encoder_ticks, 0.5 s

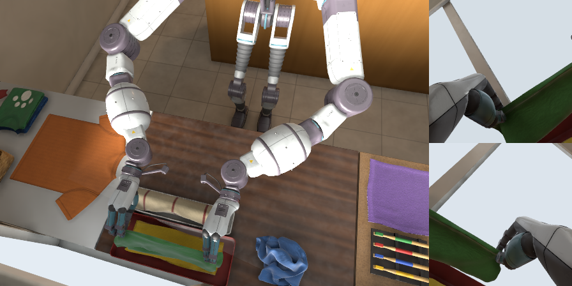R joints 94 39 -79 73 -24 -33 101, 1061 -255 946, 76 0 -65, 65 0 76, 0, tips 22 52 153, 29 71 154, 5 66 155. L joints 94 21 -80 70 -22 -48 96, 1060 32 943, 76 0 -65, -65 0 -76, 0, tips 20 -47 154, 25 -67 156, 6 -65 155. Torso joints 435. Base. Camera 1101 118 1812, -42 -17 -89, -26 96 -7
3112,2492,1154,2877,1775,1668,3202,0,22,52,153,29,71,154,5,66,155,3122,2292,1132,2841,1796,1504,3142,0,20,-47,154,25,-67,156,6,-65,155,435,0,0,2048

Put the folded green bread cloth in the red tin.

3109,2477,1162,2844,1758,1683,3212,0,24,80,141,29,55,147,6,55,149,3127,2278,1122,2805,1785,1519,3163,0,25,-81,140,29,-43,146,7,-53,149,435,0,0,2048
